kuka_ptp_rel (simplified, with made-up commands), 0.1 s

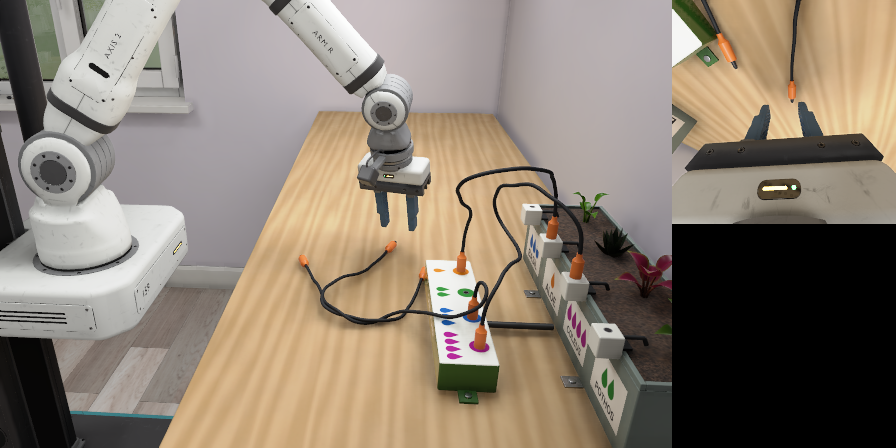R joints -6 28 110 20 36 -79, 582 98 61, 12 21 -97, -93 36 -4, 40. Torso joints 382. Base. Camera 544 -823 464, -7 91 -41, 100 8 0

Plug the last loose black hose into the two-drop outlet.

PTP_REL {A1 -0.06, A2 0.52, A3 0.03, A4 0.31, A5 -0.52, A6 -0.32}
